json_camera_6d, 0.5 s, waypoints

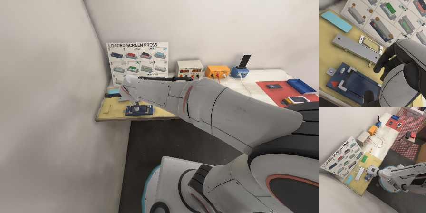R -140 -12 679, -5 62 78, -6 -78 62, 31, tips 23 30 158, 23 103 160, 9 62 105, -14 57 94, -31 55 85. Base. Camera 588, 0 -63 -78
{"arm": {"position": [-0.140, -0.012, 0.679], "rotation": [-0.997, 0.016, -0.070, -0.056, -0.781, 0.622], "gripper": 0.031, "thumb": [0.023, 0.030, 0.158], "index": [0.023, 0.103, 0.160], "middle": [0.009, 0.062, 0.105], "ring": [-0.014, 0.057, 0.094], "little": [-0.031, 0.055, 0.085]}, "base": [0.000, 0.000, 0.000]}

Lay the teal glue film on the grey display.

{"arm": {"position": [-0.194, -0.060, 0.691], "rotation": [-0.997, 0.015, -0.072, -0.057, -0.777, 0.627], "gripper": 0.047, "thumb": [0.023, 0.020, 0.175], "index": [0.021, 0.114, 0.178], "middle": [0.009, 0.062, 0.106], "ring": [-0.014, 0.057, 0.093], "little": [-0.030, 0.056, 0.084]}, "base": [0.000, 0.000, 0.000]}
